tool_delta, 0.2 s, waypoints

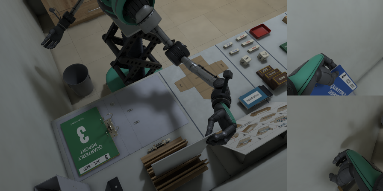R -643 910 867, -25 -25 -94, -65 76 -3, 30, tips 15 24 124, 21 70 125, 4 70 125, -12 70 121, -27 72 109. L 165 608 182, -79 -13 -60, -62 19 76, 0, tips 17 -45 121, 21 -57 125, 5 -55 123, -12 -52 120, -27 -56 109. Base. Camera 1824, -4 88 47, 100 5 0

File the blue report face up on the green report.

R500500500500500500501t500499500i500500500r500500500l500500500 L500501500500501500500t504464475i498528484m500510495r500503499l500500500 B500500500
